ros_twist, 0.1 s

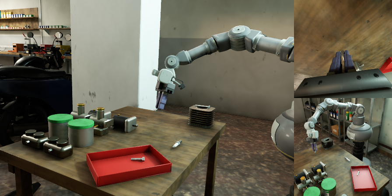R 668 64 79, 9 34 -94, -85 52 11, 13. Camera 156 1111 356, 48 -86 -20, -87 -49 4

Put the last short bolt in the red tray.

twist: {linear: {x: -0.057, y: 0.223, z: 0.019}, angular: {x: -0.06, y: -0.15, z: -0.20}}
gripper: {position: 0.000}
